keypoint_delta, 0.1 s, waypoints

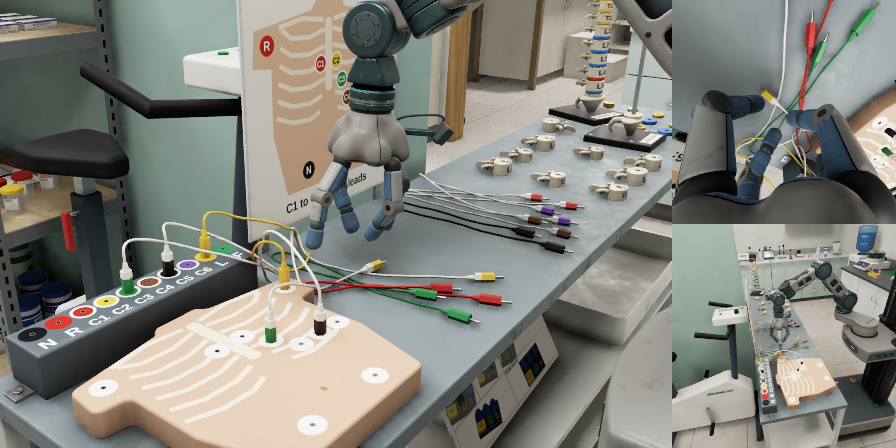R 36 379 901, -6 100 -6, -73 -9 -68, 115, tips 0 -47 158, 18 0 157, 0 87 158, -18 0 158. Base. Camera 459, 0 39 92, 100 0 0

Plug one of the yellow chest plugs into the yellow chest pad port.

R502509502497500504502501498t500500500i500500500m500500500r500500500 B500500500
